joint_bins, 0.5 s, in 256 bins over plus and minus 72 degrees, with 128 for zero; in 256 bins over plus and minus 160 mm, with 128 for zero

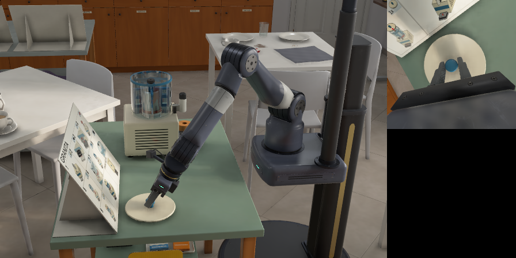R joints -38 56 74 -41 39 85, 582 288 35, 48 -15 -87, -31 -95 -1, 31. Torso joints 422. Base. Camera 622 1689 951, -11 -90 -43, -99 12 1

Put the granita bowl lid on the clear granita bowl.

128 128 128 128 128 127 0 128 128 128 128
